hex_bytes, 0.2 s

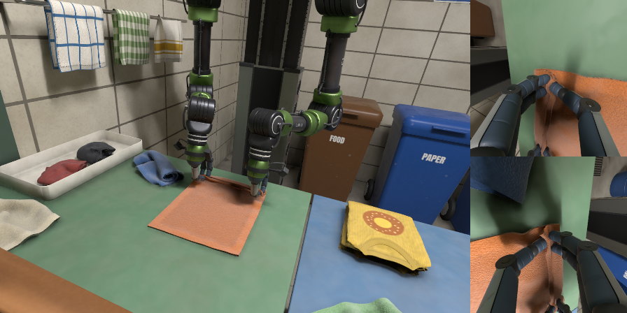R -70 447 783, 15 91 39, 33 -42 85, 3, tips 0 -11 145, 12 9 147, -12 10 147. L 112 449 714, 15 91 39, -33 41 -85, 0, tips 0 9 145, 12 -6 147, -12 -9 147. Base. Camera 1273, 4 43 90, 100 -8 0

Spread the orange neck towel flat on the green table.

80880080183E7FC7FCFFF8008008008008008008008008008008078057B87F4805FFF800800800800800800800800800800800800
